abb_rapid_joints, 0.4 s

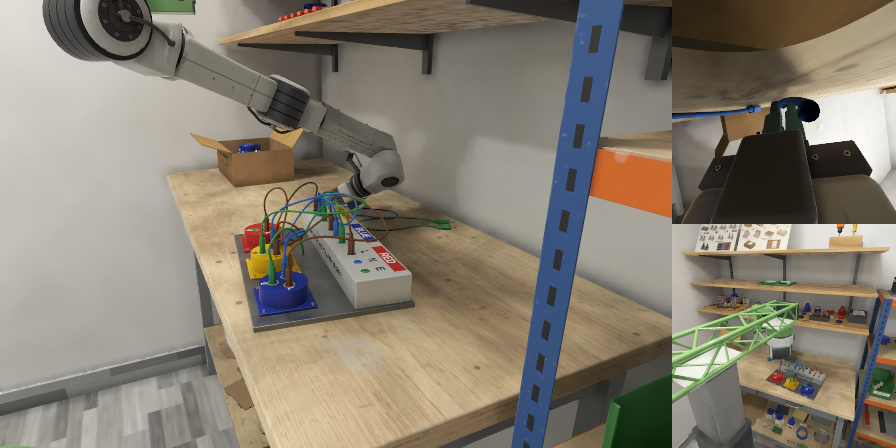R joints -39 70 107 22 -49 -99 53, 756 391 18, -61 59 -53, -70 -72 0, 10. Torso joints 553. Base. Camera 460 -775 387, 26 91 -33, 96 -28 -1
MoveAbsJ [-38.7,69.7,106.6,21.5,-49.3,-99.3,52.8], vmax, fine, tool0;
g_MoveTo 9.6;
Set_torso [552.7];
Set_base [0.0,0.0,0.0];

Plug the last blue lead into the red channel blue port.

MoveAbsJ [-41.4,71.4,107.1,27.2,-49.7,-101.7,51.3], vmax, fine, tool0;
g_MoveTo 0.0;
Set_base [0.0,-0.1,0.0];
